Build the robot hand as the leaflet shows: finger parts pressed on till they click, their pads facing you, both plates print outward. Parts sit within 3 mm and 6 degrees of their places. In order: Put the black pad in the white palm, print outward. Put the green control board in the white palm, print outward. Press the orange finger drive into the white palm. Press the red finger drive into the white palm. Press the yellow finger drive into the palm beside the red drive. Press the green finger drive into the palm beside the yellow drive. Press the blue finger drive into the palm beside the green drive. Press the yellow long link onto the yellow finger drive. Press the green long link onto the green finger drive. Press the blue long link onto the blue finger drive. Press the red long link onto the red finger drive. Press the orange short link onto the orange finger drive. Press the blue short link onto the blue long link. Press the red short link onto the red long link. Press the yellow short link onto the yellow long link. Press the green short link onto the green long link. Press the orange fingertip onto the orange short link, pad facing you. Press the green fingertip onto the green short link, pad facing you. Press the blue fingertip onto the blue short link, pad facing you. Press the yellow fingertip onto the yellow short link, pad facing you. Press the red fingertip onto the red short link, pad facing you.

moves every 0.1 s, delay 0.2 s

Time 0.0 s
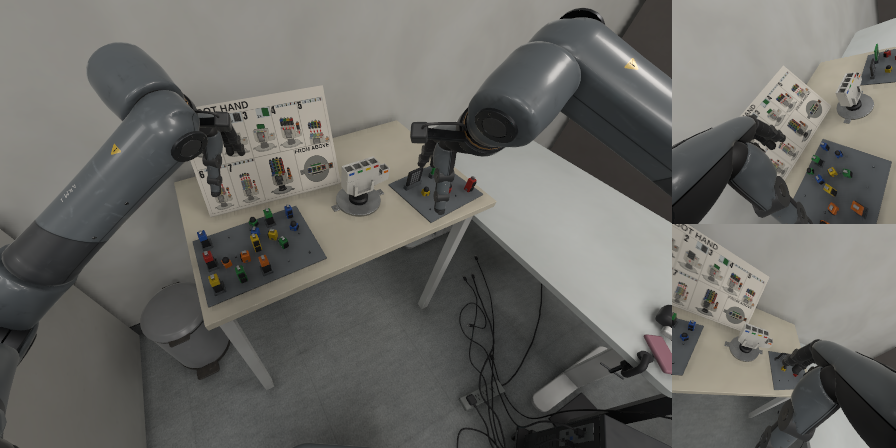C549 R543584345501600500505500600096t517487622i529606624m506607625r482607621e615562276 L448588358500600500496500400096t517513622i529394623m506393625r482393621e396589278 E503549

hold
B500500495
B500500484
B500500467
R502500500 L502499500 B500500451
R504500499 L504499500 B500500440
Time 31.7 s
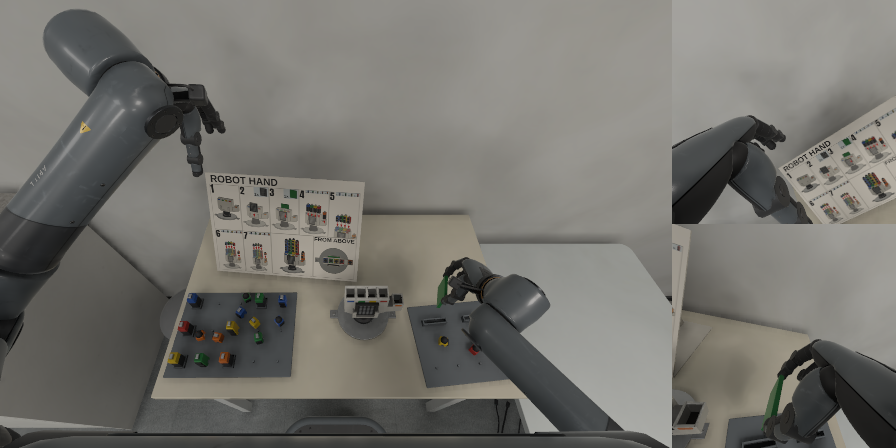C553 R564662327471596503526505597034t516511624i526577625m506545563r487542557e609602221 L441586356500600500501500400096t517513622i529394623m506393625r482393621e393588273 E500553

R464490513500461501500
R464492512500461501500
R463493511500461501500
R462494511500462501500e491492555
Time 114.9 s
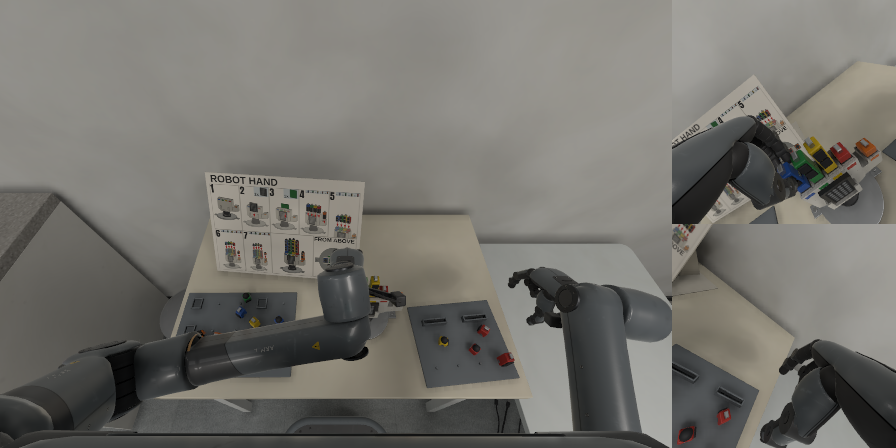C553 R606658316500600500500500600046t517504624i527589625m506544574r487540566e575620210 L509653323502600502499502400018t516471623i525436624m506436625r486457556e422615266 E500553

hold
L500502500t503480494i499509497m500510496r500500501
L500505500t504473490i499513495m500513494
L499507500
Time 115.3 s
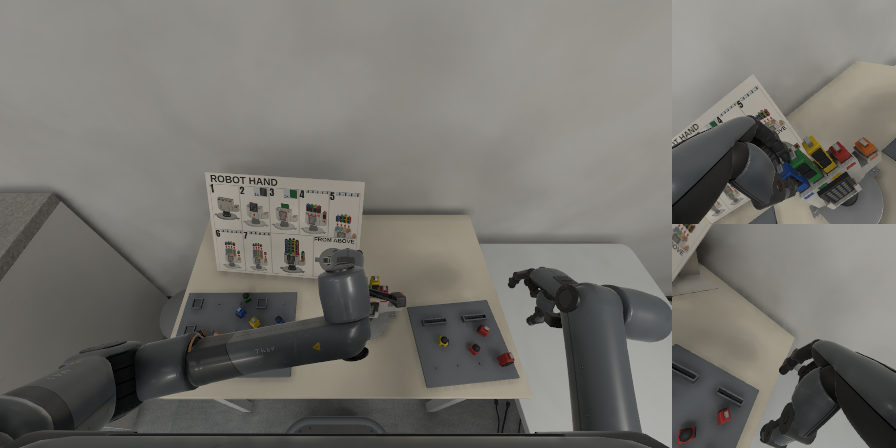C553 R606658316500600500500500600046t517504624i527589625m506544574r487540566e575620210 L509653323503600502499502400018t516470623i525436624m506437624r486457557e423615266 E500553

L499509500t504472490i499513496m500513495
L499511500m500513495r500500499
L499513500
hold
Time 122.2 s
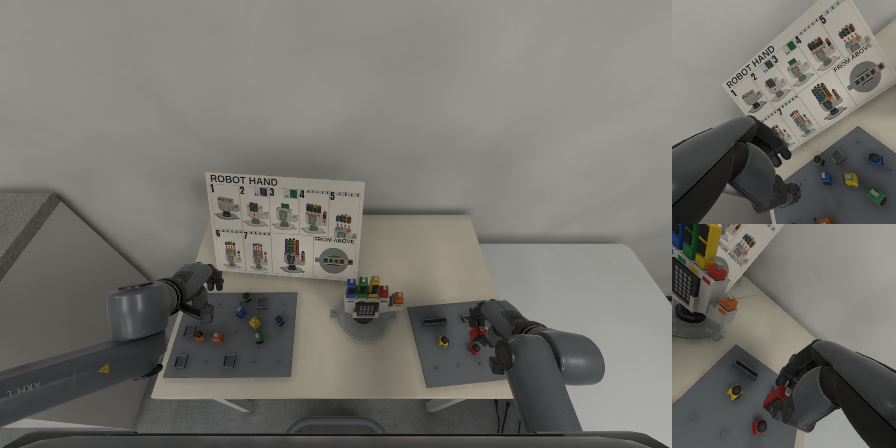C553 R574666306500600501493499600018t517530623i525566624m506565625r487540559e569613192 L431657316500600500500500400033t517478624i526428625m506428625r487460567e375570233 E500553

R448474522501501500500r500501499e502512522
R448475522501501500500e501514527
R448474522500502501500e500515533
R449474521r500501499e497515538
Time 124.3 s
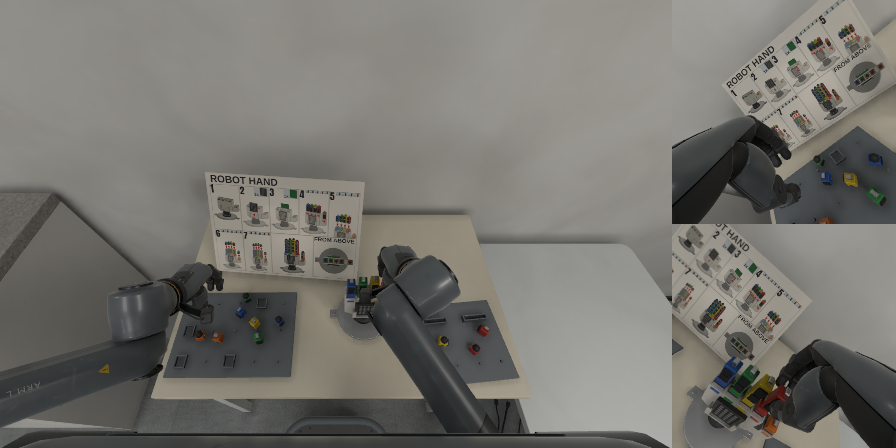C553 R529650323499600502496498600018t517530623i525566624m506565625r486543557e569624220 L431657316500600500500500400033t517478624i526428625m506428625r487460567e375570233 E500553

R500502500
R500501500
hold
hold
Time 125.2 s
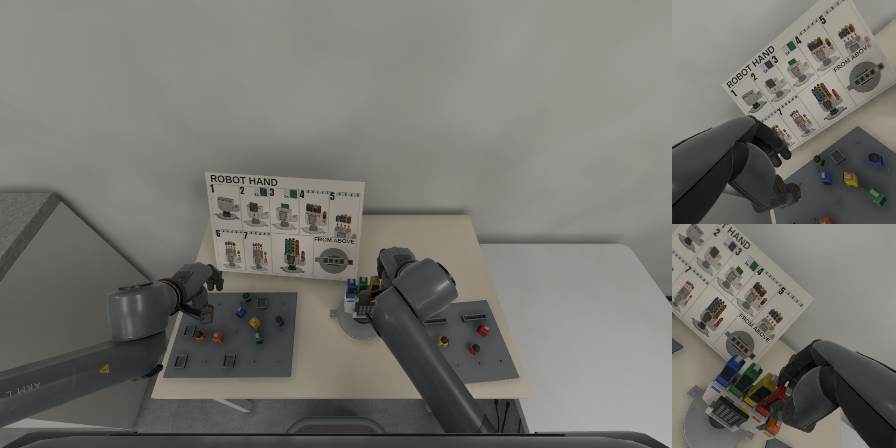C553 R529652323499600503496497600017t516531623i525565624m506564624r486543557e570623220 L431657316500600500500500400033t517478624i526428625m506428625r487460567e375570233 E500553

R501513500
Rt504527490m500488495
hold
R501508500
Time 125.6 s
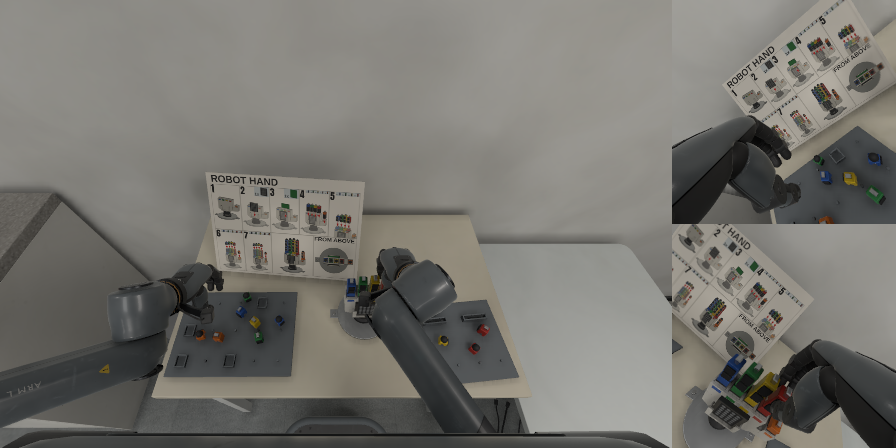C553 R529652324499600503496497600017t516531623i525564624m506564624r486543557e570623220 L431657316500600500500500400033t517478624i526428625m506428625r487460567e375570234 E500553

R501504500
R501501500
R501498500
R500497500
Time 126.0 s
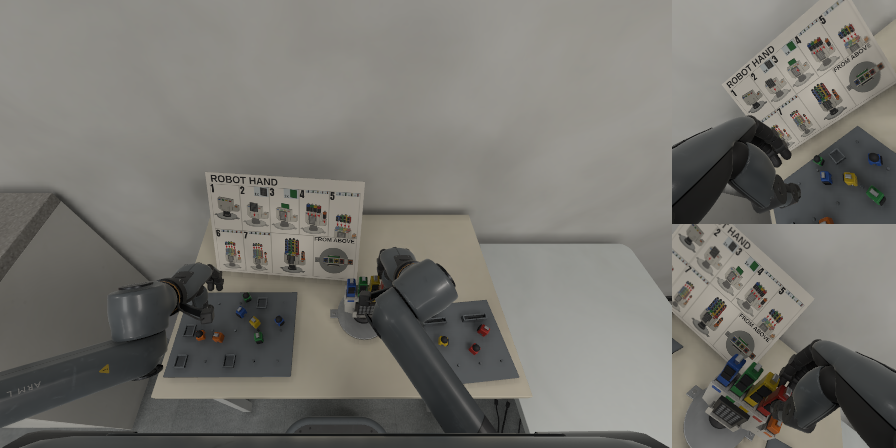C553 R529652323499600502496498600017t517531623i525565624m506564624r486543557e569623219 L431657316500600500500500400033t517478624i526428625m506428625r487460567e375570233 E500553

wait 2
Rt501514496i499493498m500493498
R500499500t500499500i500499500m500499500
Ri500501500m500501500
R500500500t500499500i500502500m500502500 L500500499500501500500
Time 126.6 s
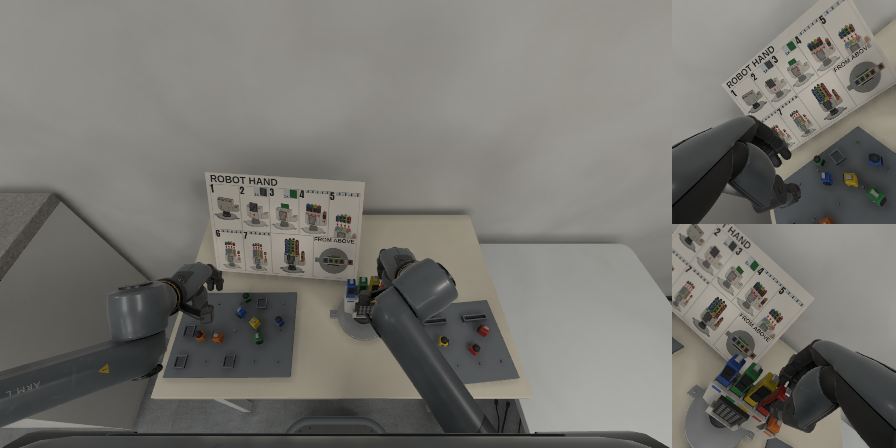C553 R529651323499600502496498600019t517530623i525565625m506564625r486543557e569623219 L431657316500600500500500400033t517478624i526428625m506428625r487460567e375570233 E500553

Rt500499500i500502500m500502500 L499503498500509501500
R502497500t500498500i500503500m500503500 L498506495501518503500
R507486499t500493500i500505500m500505500r500499504 L496512493502527505500
R516478498t500494500i500504500r500498506 L495517491502533506500
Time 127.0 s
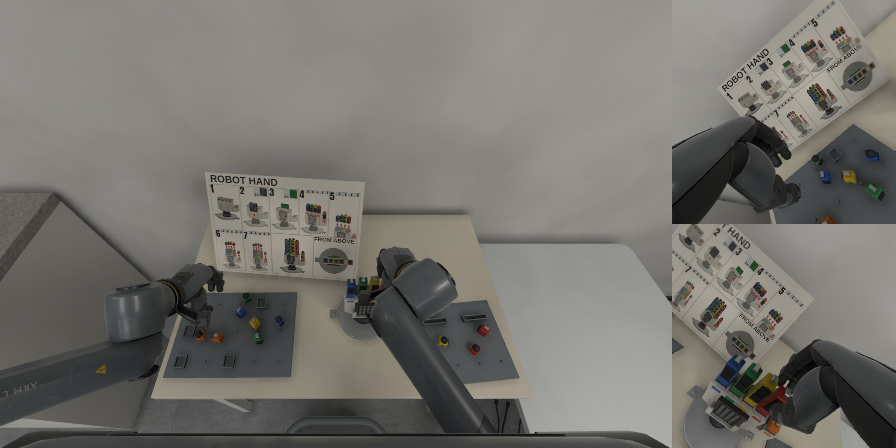C553 R530650323499600502496498600025t517527624i525568625m506568625r486542557e569623219 L431659315497600501481501402033t517478624i526428625m506428625r487460567e374567233 E500553

R535486497499500500500t500496500r500498507 L495519490502536506500
R554500495r500499505 L495519490503537505500
R564507494499501500500r500500504 L495520489504538504500
R566508494 L495520489505538504500
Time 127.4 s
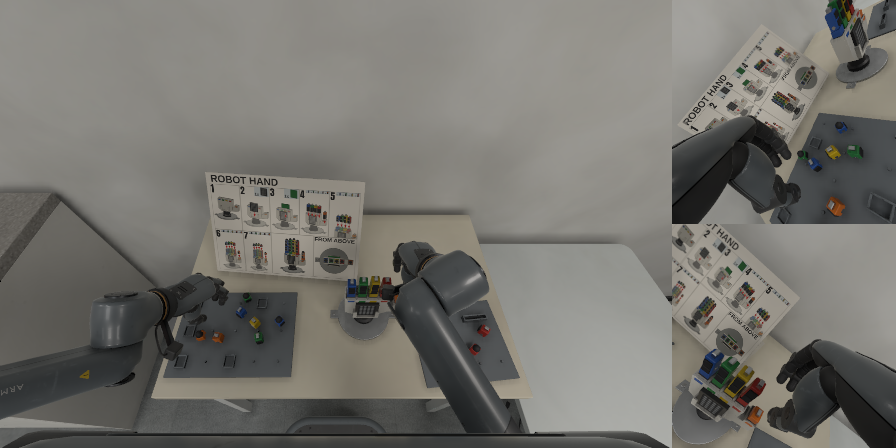C553 R547646321499600501496499600033t517522624i526571625m506571625r487540564e576621216 L428667310490599509433500426033t517478624i526428625m506428625r487460567e374563236 E500553

R565507494500501500500 L494520489506538503500
R564507494500501499500r500500501 L493521489506538503500
R563507495500501499500 L493521490506538502500
R563507495 L494521491506536501500
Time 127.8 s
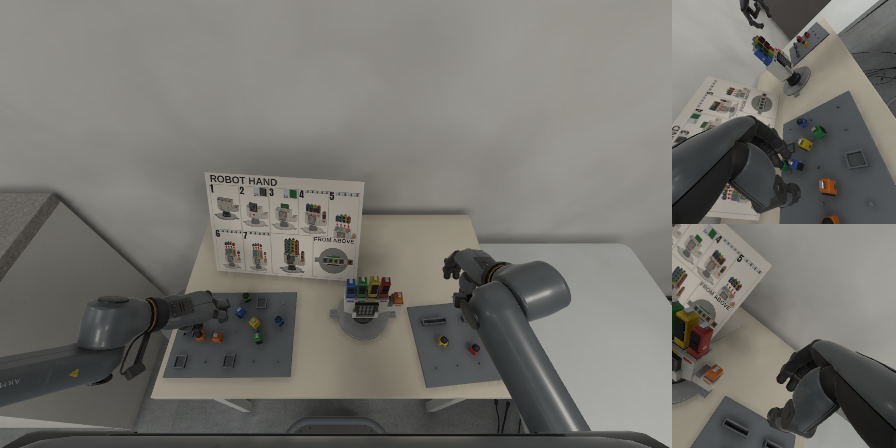C553 R576649319500600501497499600033t517522624i526571625m506571625r487540566e586614207 L426676306494597523403500475033t517478624i526428625m506428625r487460567e374564242 E500553

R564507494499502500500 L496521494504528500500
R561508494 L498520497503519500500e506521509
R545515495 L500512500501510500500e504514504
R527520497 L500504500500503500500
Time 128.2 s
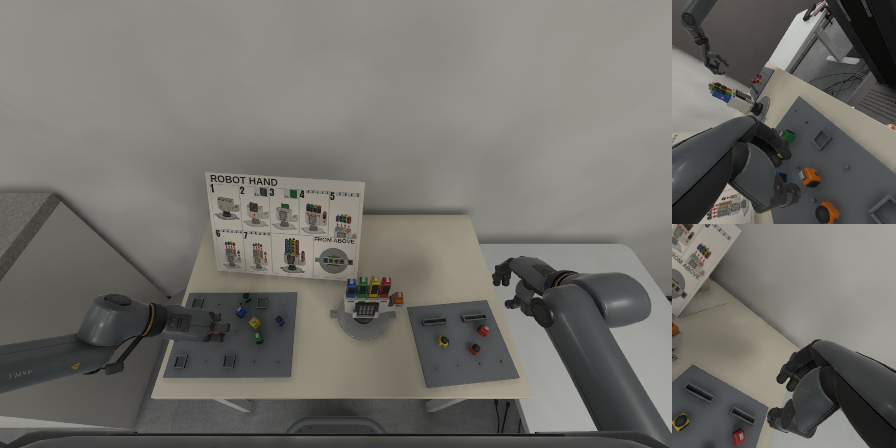C553 R599652317499600500498500600033t517522624i526571625m506571625r487540567e595607204 L424684304503595530401500510033t517478624i526428625m506428625r487460567e376570247 E500553

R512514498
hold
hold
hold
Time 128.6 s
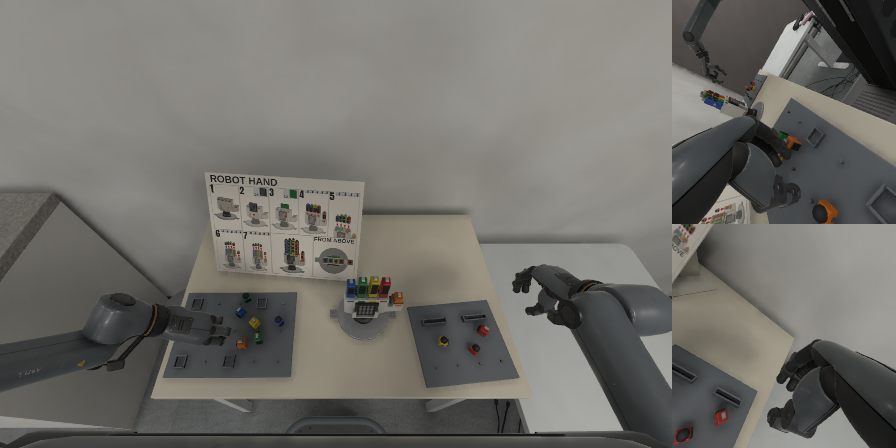C553 R607657317499600500499500600033t517522624i526571625m506571625r487540567e597606203 L424685304504595529401500513033t517478624i526428625m506428625r487460567e376572247 E500553

hold
L516499496500495500500
L532498492500490500500
L538500491500488500500
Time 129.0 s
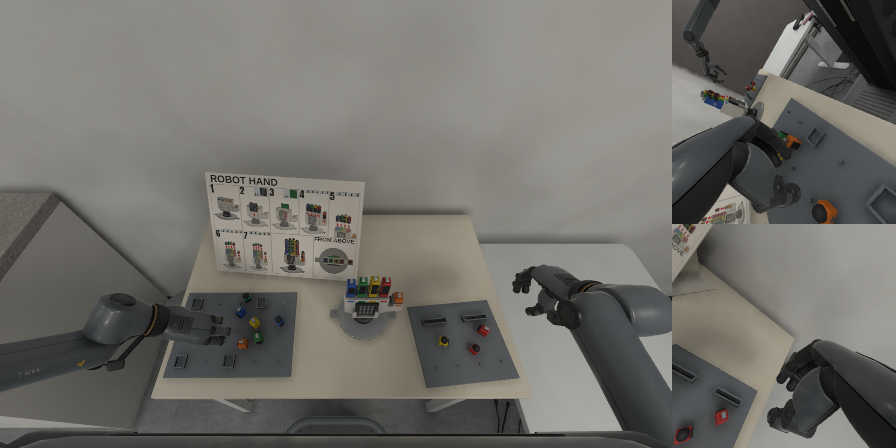C553 R607657316500600500499500600033t517522624i526571625m506571625r487540567e597606203 L427685304503595530401500510033t517478624i526428625m506428625r487460567e376572246 E500553

L535503491500489500500
L522502494500493500500
hold
hold
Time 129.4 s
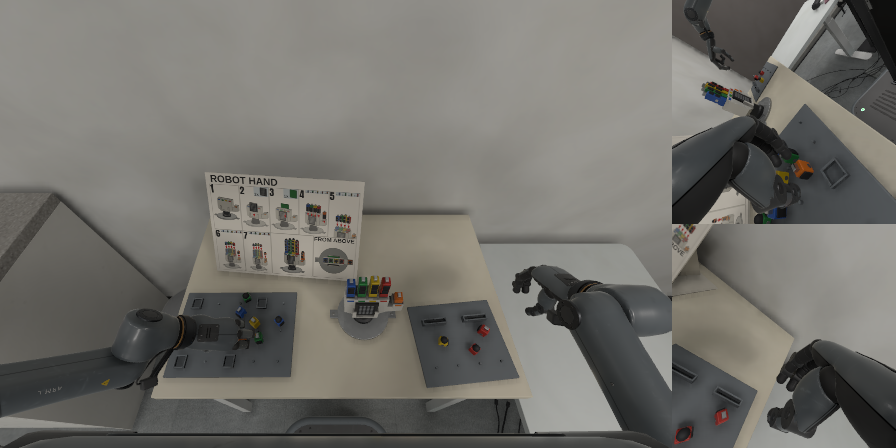C553 R607657317500600500499500600033t517522624i526571625m506571625r487540567e596606204 L440685301498596530400500495033t517478624i526428625m506428625r487460567e376575245 E500553

hold
hold
L501500500
L501505500
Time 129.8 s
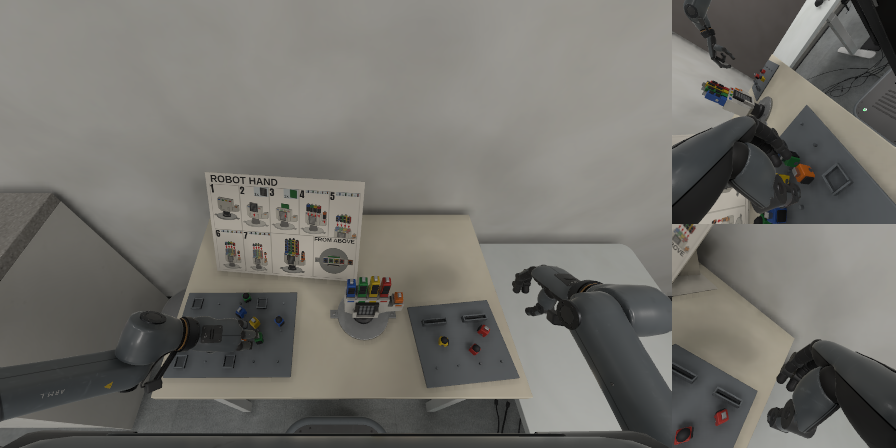C553 R607657316500600500499500600033t517522624i526571625m506571625r487540567e597606203 L441686301498596530400500495033t517478624i526428625m506428625r487460567e377575245 E500553

L501513501
L501517501
L500518500
L500514500t500493500i499506500m500506500
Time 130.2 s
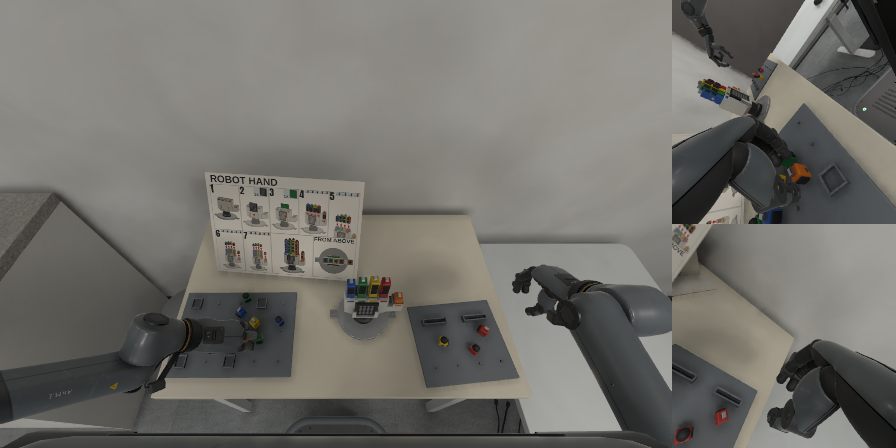C553 R607657316500600500499500600033t517522624i526571625m506571625r487540567e597606203 L441690301499596529400500495033t517478624i526428625m506428625r487460567e378579245 E500553

L498511499t500488500i499511500m500510501
Lt500496499i500501500m500500501
Lt501492498i500503499m500503499r500500498
Lt501488496i500506498m500506498r500500497
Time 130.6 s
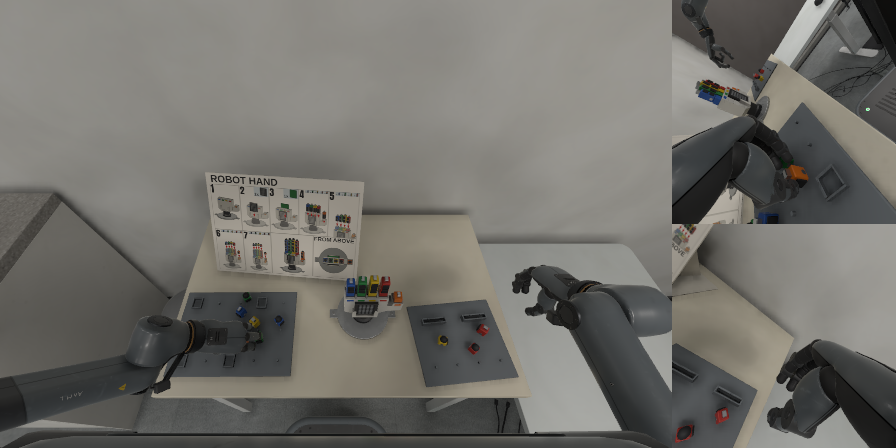C553 R606657317500600500499500600033t517522624i526571625m506571625r487540567e596606204 L442691302501595531400503496020t517470624i525434625m506434624r487460567e378582244 E500553

Lt501487497m500507499r500500497
Lr500500497
Lt501497499i500504499m500503500r500500497
L495502499498497503500t501499500i500503500m500502501r500500497
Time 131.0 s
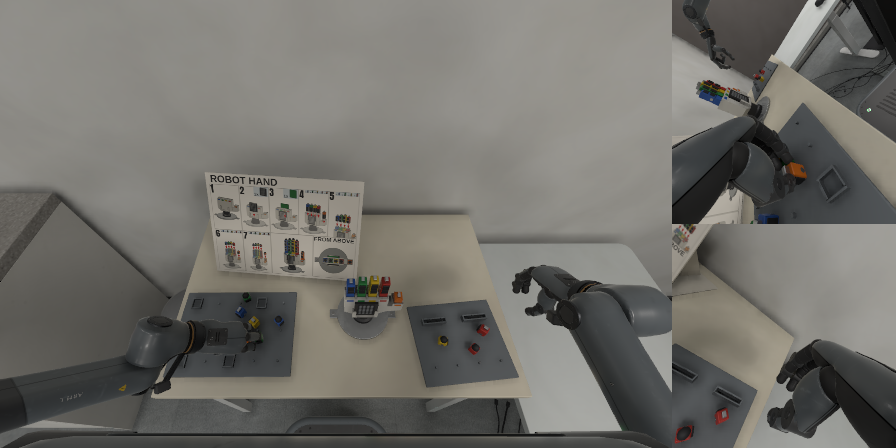C553 R606657317500600500499500600033t517522624i526571625m506571625r487540567e596606204 L442691302502595531400503496012t516464622i525436624m506436623r487460563e379582244 E500553

L496487500498494503500r500499498
L509472503499490502500i500503499m500502500
L528462507500486502500t501495499i500504499m500503499
L543461508500484501500t501493498i500504499m500503499r500500499
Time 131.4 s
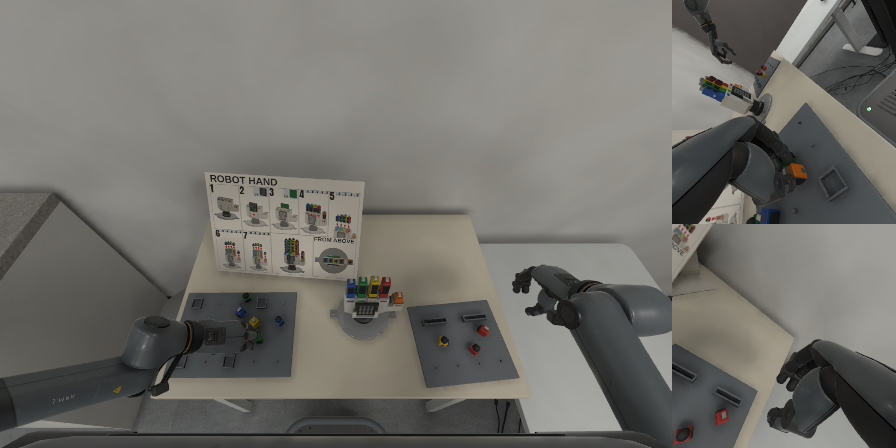C553 R607657316500600500499500600033t517522624i526571625m506571625r487540567e597606203 L445683301496595529401501484012t516466623i525437624m506438624r487459560e378577243 E500553

L551464510500483501500t501492498m500503499
L553467511499482500500t501492498i500505499m500504499r500499498
L552468512500482500500t501491497i500506498m500505498
L551468511500482500500t501490497i499507498m500506498r500499498
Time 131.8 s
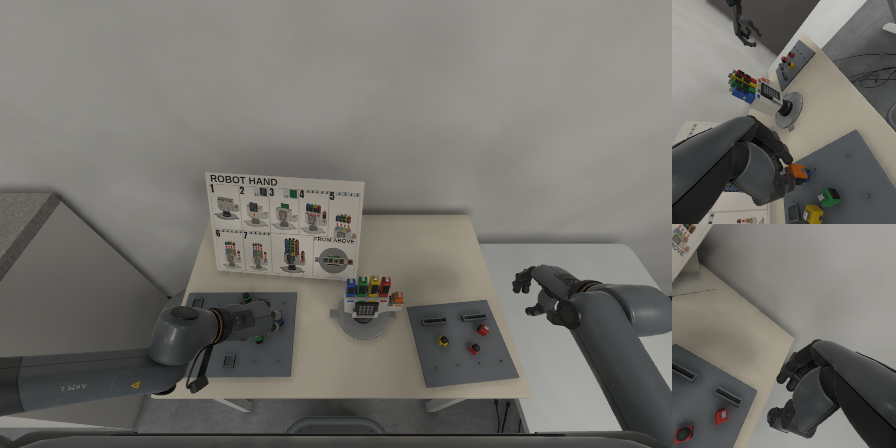C553 R607657316500600500499500600033t517522624i526571625m506571625r487540567e596606203 L466668306488596527409500459011t516464623i525437625m506438624r487458559e378575254 E500553

L551468511500482500500
L552467511501482501500
L553467512501482501500t501498500i500502500r500500499
L551469512501483500500t500510503i500496501m500496502r500502509e550535532
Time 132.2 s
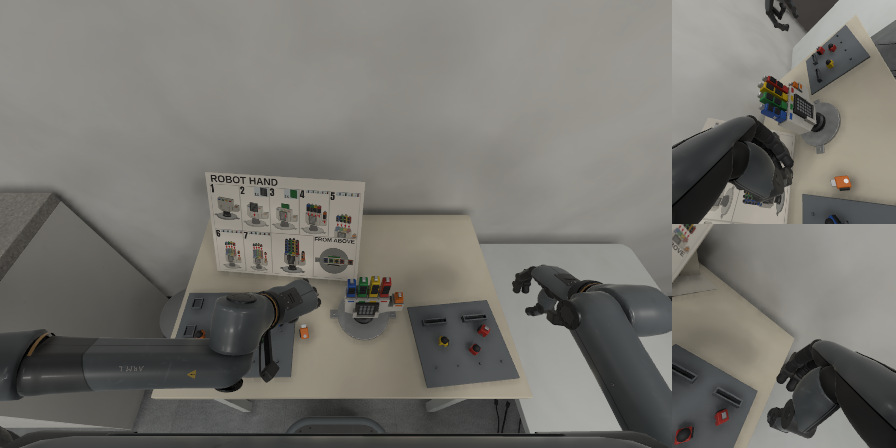C553 R607657317500600500499500600033t517522624i526571625m506571625r487540567e597606204 L489654311481596522424500436000t517456620i524443623m506444622r486458557e390589266 E500553

L532481508500489500500t500511504i500497502r500501506
L510493503m500497502r500501506
Lr500500504
Lr500501503
